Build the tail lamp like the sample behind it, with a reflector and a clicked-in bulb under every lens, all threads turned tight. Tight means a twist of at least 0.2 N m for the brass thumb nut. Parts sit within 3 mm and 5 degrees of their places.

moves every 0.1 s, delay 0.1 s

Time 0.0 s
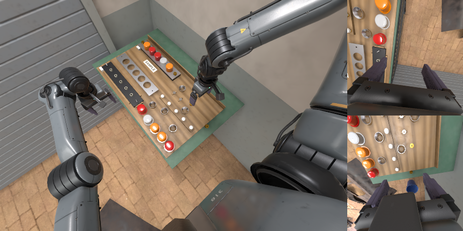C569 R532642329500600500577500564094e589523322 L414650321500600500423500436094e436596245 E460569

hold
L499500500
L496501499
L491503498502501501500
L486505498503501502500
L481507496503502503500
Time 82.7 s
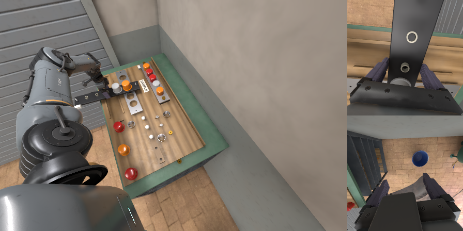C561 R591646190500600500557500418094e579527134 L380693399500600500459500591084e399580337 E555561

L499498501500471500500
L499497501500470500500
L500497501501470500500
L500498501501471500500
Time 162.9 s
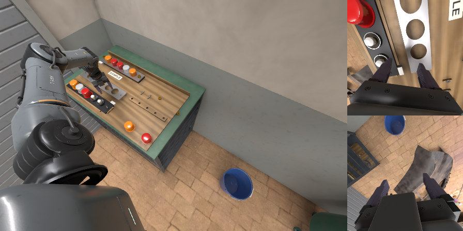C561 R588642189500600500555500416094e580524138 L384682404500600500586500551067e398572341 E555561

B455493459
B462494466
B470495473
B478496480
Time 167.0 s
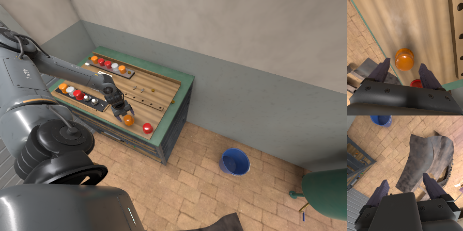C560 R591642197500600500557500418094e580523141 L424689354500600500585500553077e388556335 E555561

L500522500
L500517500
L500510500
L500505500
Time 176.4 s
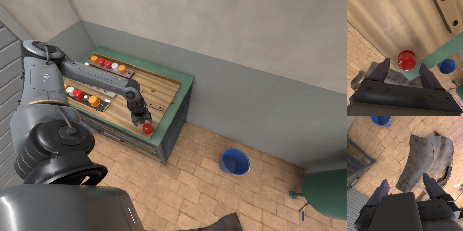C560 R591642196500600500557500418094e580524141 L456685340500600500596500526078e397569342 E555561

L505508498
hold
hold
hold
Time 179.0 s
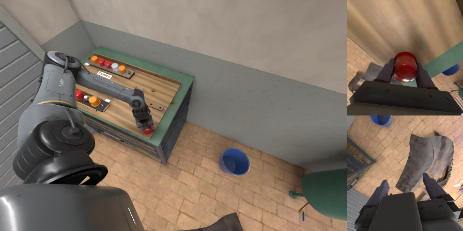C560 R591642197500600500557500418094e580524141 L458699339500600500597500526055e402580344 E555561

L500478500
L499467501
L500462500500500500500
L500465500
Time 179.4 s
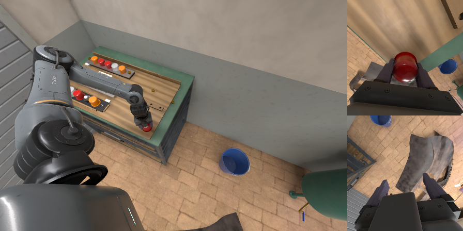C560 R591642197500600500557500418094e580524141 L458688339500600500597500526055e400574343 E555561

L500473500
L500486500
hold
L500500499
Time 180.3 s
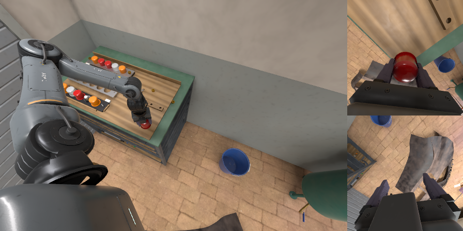C561 R588642195500600500557500418094e577523139 L455678337500600500597500526055e394567341 E555561

B528507520
B535509525
B542511530
B548513534
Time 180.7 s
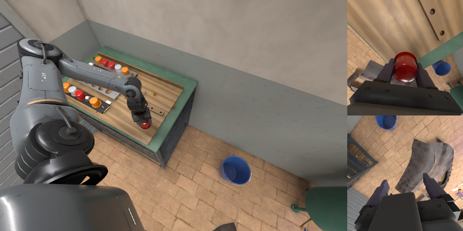C561 R593645197500600500558500419094e581526138 L458681338500600500596500527055e397570339 E555561

B553514537
B557516541
B561517544
B563518545
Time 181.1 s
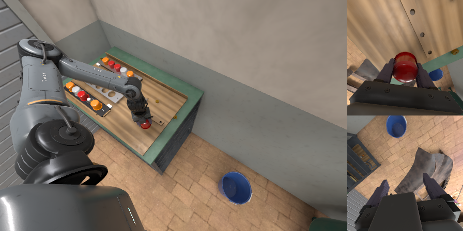C561 R590643198500600500557500418094e576525138 L456679340500600500596500526055e395569342 E555561

B565518546
B566519547
B566519547
B564518546
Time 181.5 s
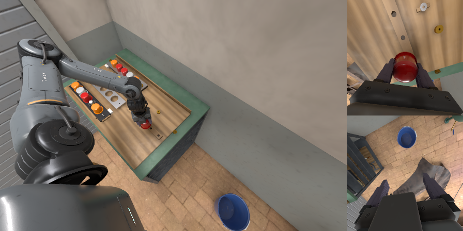C561 R592644196500600500557500418094e576526136 L459681339500600500597500526055e397570341 E555561

B562517545
B559517543
B555516540
B550514536
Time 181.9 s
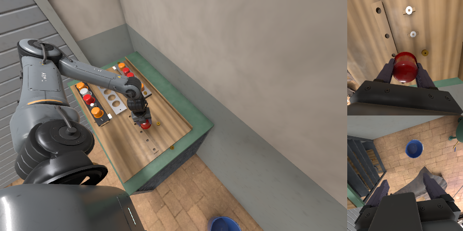C561 R590645197500600500558500418094e576526137 L455681338500600500596500527055e394570340 E555561

B544511531
B538510527
B531508522
B524506517
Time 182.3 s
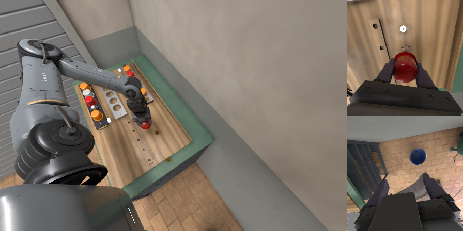C561 R588643193500600500558500418094e575525135 L454680334500600500596500527055e392569336 E555561

B514504512
hold
hold
hold
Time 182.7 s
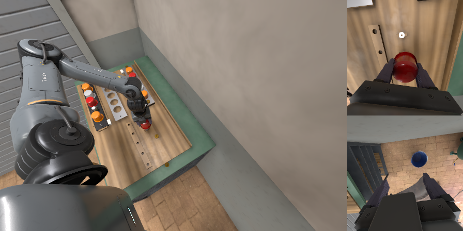C561 R592644196500600500557500418094e581525141 L459680339500600500597500526055e398569342 E555561

hold
hold
hold
hold
L487500505500499500500
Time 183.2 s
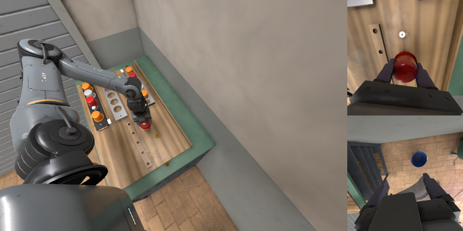C561 R592643196500600500557500418094e581525141 L460680339500600500597500526055e398569343 E555561

L472500510
L460500515500498500500
L456499517500497500500
L453499517500497500500
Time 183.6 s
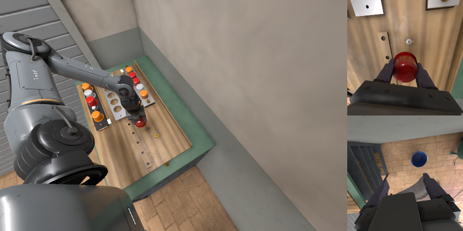C561 R592643196500600500557500418094e581525141 L449680343500600500596500528055e393561339 E555561

L452500517500498500500
L452500518500498500500
L453500518500497500500
L453500518500497500500e493486489
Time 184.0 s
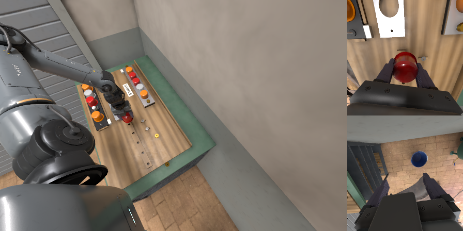C561 R592643196500600500557500418094e581525141 L428680351500600500595500531055e388549333 E555561

L453500517501497500500e492489489
L453500517501497500500
L453500518500498500500
L453500518500498500500
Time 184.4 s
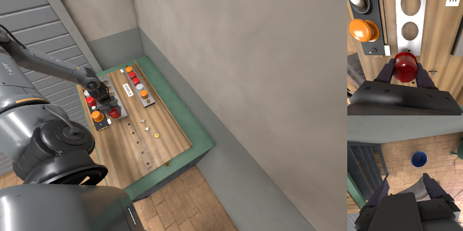C561 R592643196500600500557500418094e581525141 L407680359500600500593500536055e386544329 E555561

L453499517500497500500
L452499517500497501500
L453500517500498501500
L458500515500498500500
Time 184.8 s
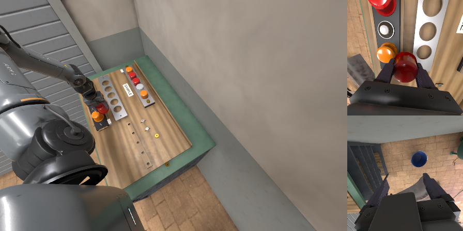C561 R592644196500600500557500418094e581525141 L385680366500600500592500539055e386544328 E555561

L464500513500498500500
L472500511501498500500
L480500508
L487500505500499500500
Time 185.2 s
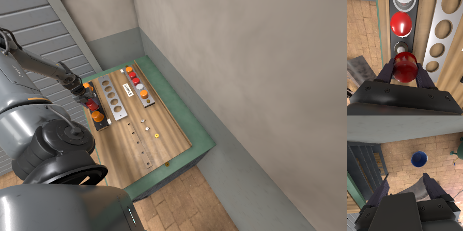C561 R592644196500600500557500418094e581525141 L369680372500600500591500542055e386547330 E555561

L492500503
L495500502
L497500501
L499500501
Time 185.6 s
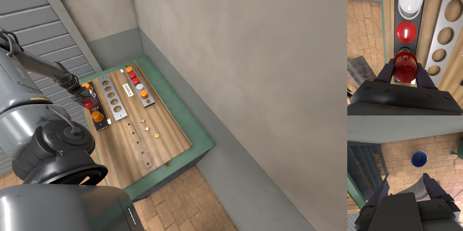C561 R592644196500600500557500418094e581525141 L365680374500600500590500543055e386549330 E555561

hold
L500500500
hold
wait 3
L500509500503500502500
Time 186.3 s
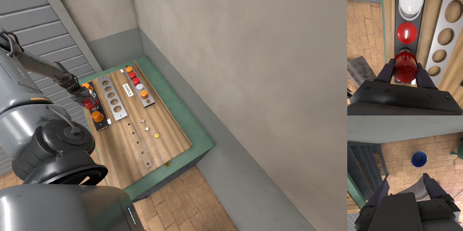C561 R592644196500600500557500418094e581525141 L364680374500600500590500543055e386549330 E555561

L500519500505500503500
L500523499506500503500
L499520501506500504500
L500516501504500503500
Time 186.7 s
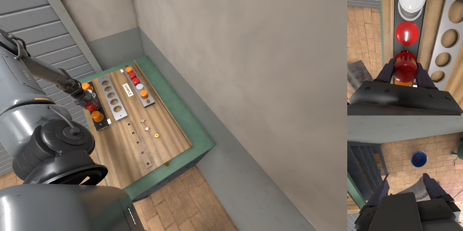C561 R592644196500600500557500418094e581525141 L364688374496600507590501543055e386553332 E555561

L500512500
L500509500501500500500
L500506500
L500503500
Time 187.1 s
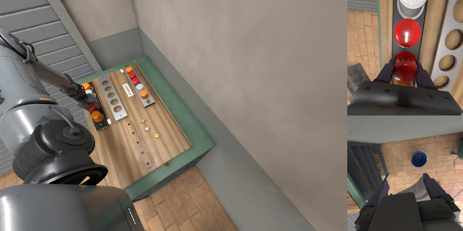C561 R592644196500600500557500418094e581525141 L364693374494599510590501543055e387557333 E555561

L499501501
L498502502498500499500
L499504501496500498500
L500505501495500497500
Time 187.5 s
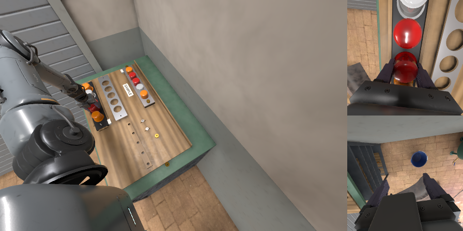C561 R592644196500600500557500418094e581525141 L364694375495600508590501543055e388558334 E555561

L500505500495500498500
L500506500496500498500
L500506501497500498500
L500503501498500499500
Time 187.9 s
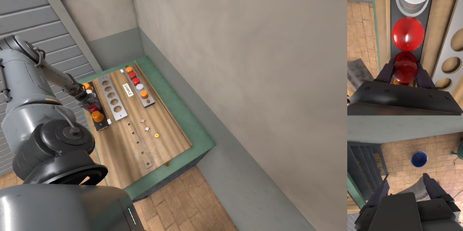C561 R592644196500600500557500418094e581525141 L364697375499600501590500543055e389563336 E555561

L500501500
hold
hold
L500501499500500500513
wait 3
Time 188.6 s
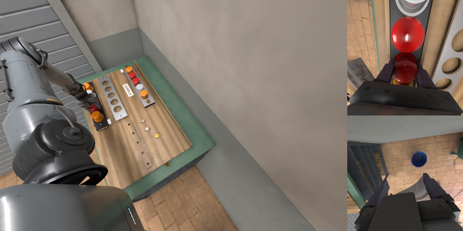C561 R592644196500600500557500418094e581525141 L364697375500600500590500543055e390564337 E555561

hold
L500500500
L500492501
L500479501
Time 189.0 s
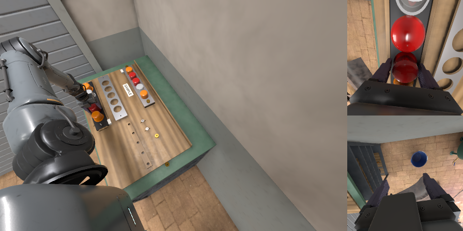C561 R592644196500600500557500418094e581525141 L364697375500600500590500543068e390564337 E555561

L503470507500499499526
L510469519500498499500
L518477530500497500500
L524490538500497500500
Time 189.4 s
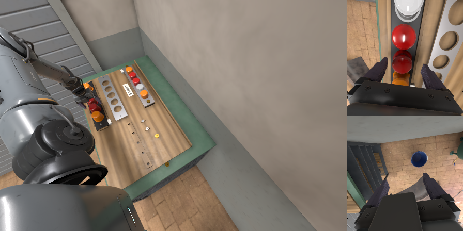C561 R592644196500600500557500418094e581525141 L366686379500600500590500544094e388556334 E555561

L526500542500496500500
L526505543499495500500
L523510540500496500500
L520517533
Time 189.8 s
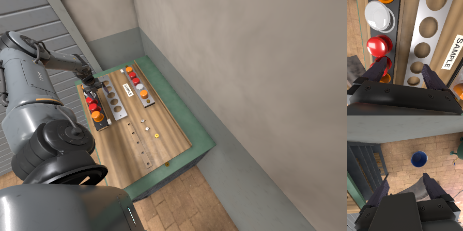C561 R592644196500600500557500418094e581525141 L377684397500600500587500550094e393564339 E555561

L514520522500499501500
L508520513
L503516507
L501511503
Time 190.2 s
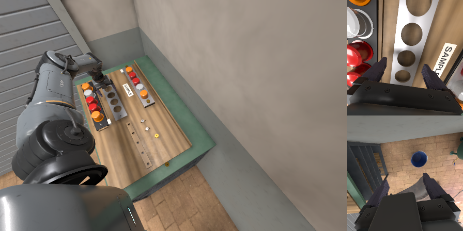C561 R592644196500600500557500418094e581525141 L383692408500600500586500552094e403582344 E555561

L500506501
hold
hold
hold
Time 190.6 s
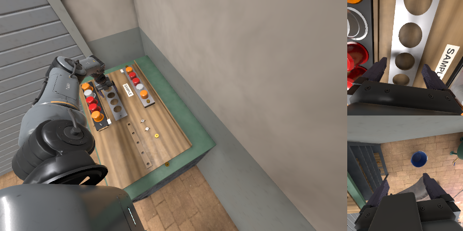C561 R592644196500600500557500418094e581525141 L383695408500600500586500552094e405586344 E555561

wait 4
L499500500
hold
hold
hold
L500508500
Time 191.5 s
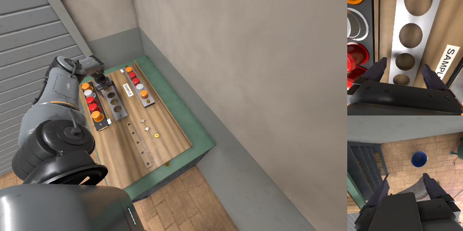C561 R592644196500600500557500418094e581525141 L383695408500600500586500552094e405586344 E555561

L499516499e507514500
L500516499
L500510501
L500505501
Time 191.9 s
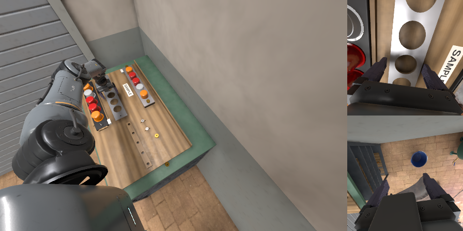C561 R592643196500600500557500418094e581525141 L383700408500600500586500551094e408591344 E555561

hold
hold
L500500500500500500482
L500501500
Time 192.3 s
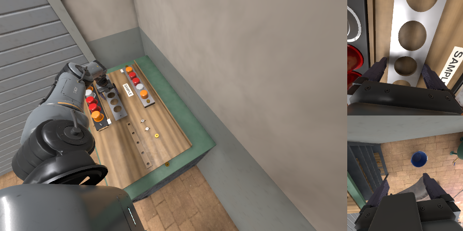C561 R592643196500600500557500418094e581525141 L383701408500600500586500552094e409592344 E555561

hold
hold
hold
hold
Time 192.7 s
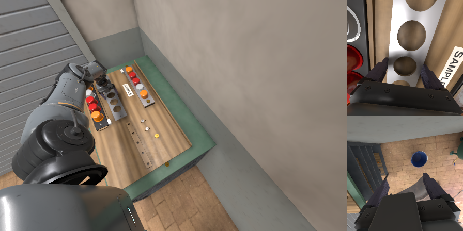C561 R592643196500600500557500418094e581525141 L383702408500600500586500551084e409593344 E555561

hold
hold
L500490500
L500478500
L499465502
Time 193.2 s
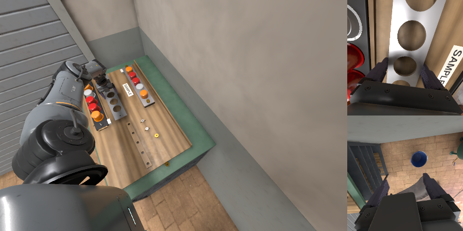C561 R592643196500600500557500418094e581525141 L383699408500600500586500551084e408591344 E555561

L499460501
L500464500
L500474499
L501486499
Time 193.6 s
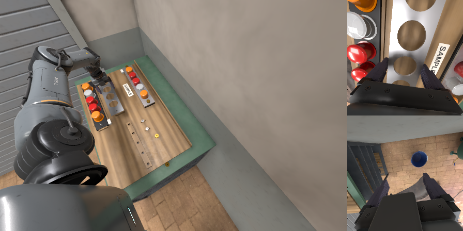C561 R592643196500600500557500418094e581525141 L383683408499600500586500551084e400576343 E555561

L500495500
hold
hold
B499500501
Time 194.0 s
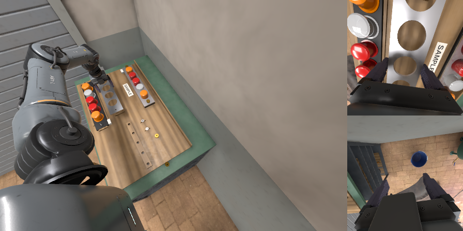C561 R592643196500600500557500418094e581525141 L383681408500600500586500551084e399573343 E555561

L500500500 B496501510
B491501524
B487502533
B488502529
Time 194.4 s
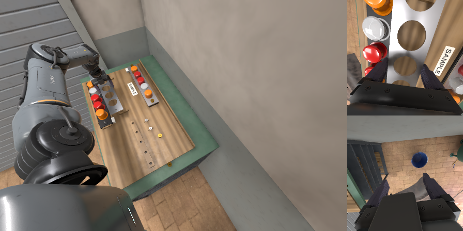C561 R590641196500600500558500418094e578523139 L378679405500600500585500552084e397572341 E555561

B494501514
hold
hold
hold
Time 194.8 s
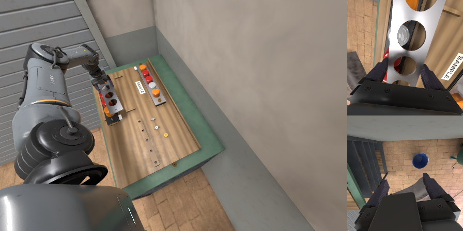C561 R587644192500600500557500418094e576526137 L378682404500600500586500552084e393574338 E555561

hold
hold
hold
L492500494500502500500
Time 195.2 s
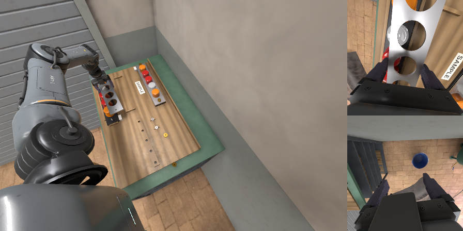C561 R587645192500600500557500418094e576526137 L377682404500600500586500552084e393575338 E555561

L484500488500505500500
L483499487500505500500
L488499490500503500500
L492499494500502500500
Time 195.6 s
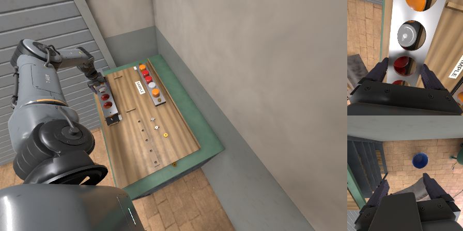C561 R587645192500600500557500418094e576526137 L372682399500600500589500547084e390570337 E555561

L494499496500502500500
L496500498
L498500498
hold
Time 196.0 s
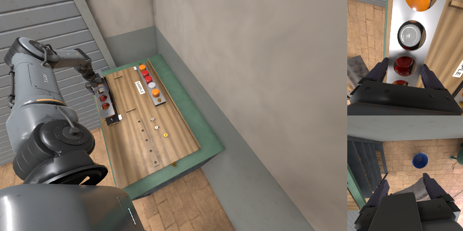C561 R587645193500600500557500418094e576526137 L369682397500600500590500544084e389568336 E555561

L500499500500500499500
hold
hold
hold
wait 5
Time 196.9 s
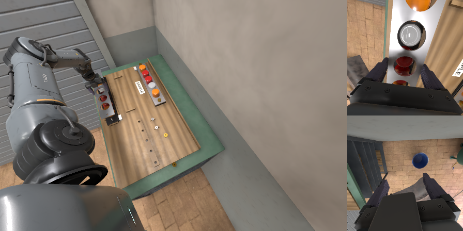C561 R587645192500600500557500418094e576526137 L369682397500600500590500544084e388568335 E555561

hold
L500508501
L499517501
L500517500
L499511500
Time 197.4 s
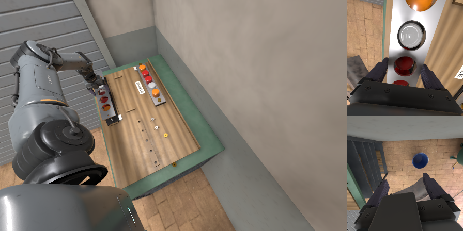C561 R587645192500600500557500418094e576526137 L369687397501600500590500544084e390571336 E555561

L499508501
L500508500
L501511500
L500513500
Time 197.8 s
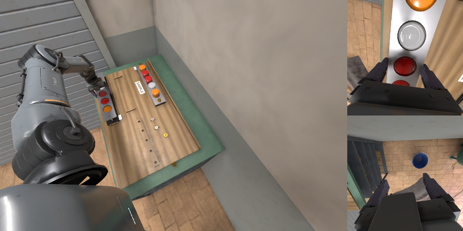C561 R587645192500600500557500418094e576526137 L369691398500600500590500544084e391575337 E555561

L500511500
L499507500
L499506501
L500506500
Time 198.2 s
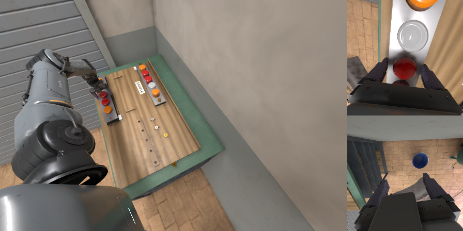C561 R587645193500600500557500418094e576526137 L369696398500600500590500544084e393579338 E555561

hold
hold
hold
L500504500
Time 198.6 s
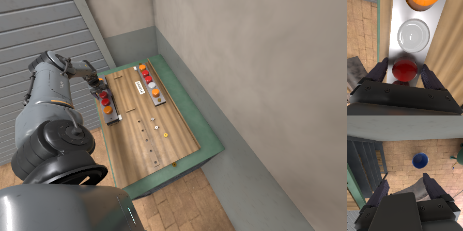C561 R587645193500600500557500418094e576526137 L369697397500600500590500545084e394581338 E555561

L500509500
L500510500
L500508501
L500505500
